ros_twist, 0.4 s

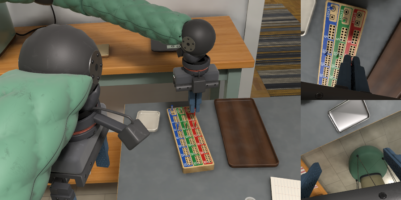R 635 95 246, 0 0 -100, 0 -100 0, 110. L 758 539 80, 0 0 -100, 96 30 0, 3. Camera 799 -199 626, -18 80 -57, 98 18 -5

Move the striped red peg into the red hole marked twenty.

right_twist: {linear: {x: 0.000, y: 0.000, z: 0.000}, angular: {x: 0.00, y: 0.00, z: 0.00}}
right_gripper: {position: 0.110}
left_twist: {linear: {x: 0.049, y: -0.156, z: -0.041}, angular: {x: 0.00, y: 0.00, z: 0.00}}
left_gripper: {position: 0.000}
